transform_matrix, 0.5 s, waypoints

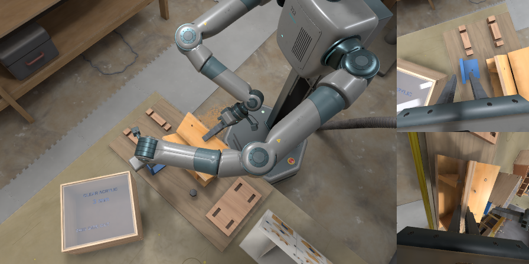R 523 124 105, 73 2 -69, 66 27 70, 11. L 791 141 132, 7 -24 -97, -96 -29 0, 38. Base. Camera 772 588 1254, -18 -39 -90, -93 38 2
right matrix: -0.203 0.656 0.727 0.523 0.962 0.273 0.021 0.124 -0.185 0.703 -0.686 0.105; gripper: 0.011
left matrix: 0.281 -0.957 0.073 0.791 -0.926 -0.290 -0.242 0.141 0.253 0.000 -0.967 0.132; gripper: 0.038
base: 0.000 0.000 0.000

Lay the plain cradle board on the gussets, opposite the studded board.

right matrix: -0.203 0.655 0.728 0.518 0.962 0.274 0.023 0.126 -0.184 0.705 -0.685 0.099; gripper: 0.000
left matrix: 0.288 -0.955 0.070 0.791 -0.922 -0.296 -0.250 0.141 0.260 0.007 -0.966 0.133
base: 0.001 0.000 0.000
